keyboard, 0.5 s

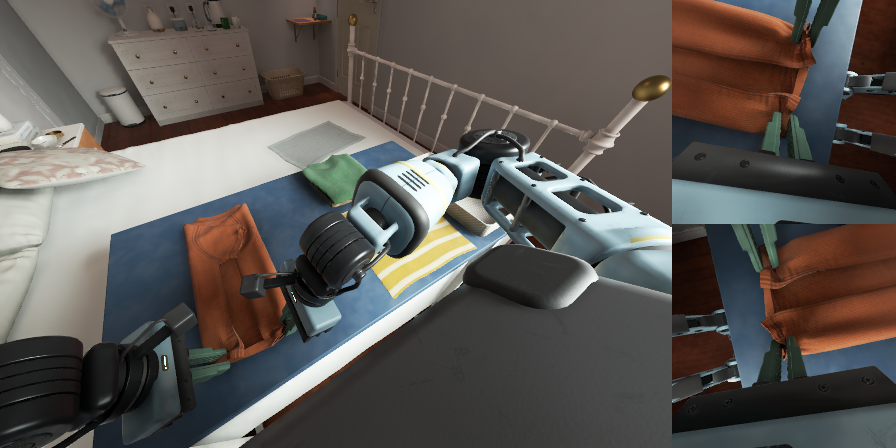R -84 413 130, -41 90 -13, -49 -9 87, 9. L -188 413 71, 31 91 28, 51 9 -86, 11. Base. Head -31 49. Camera 1231, 0 75 66, 100 0 0

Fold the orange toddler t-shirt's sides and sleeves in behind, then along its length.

R> x3 L> d1 x3
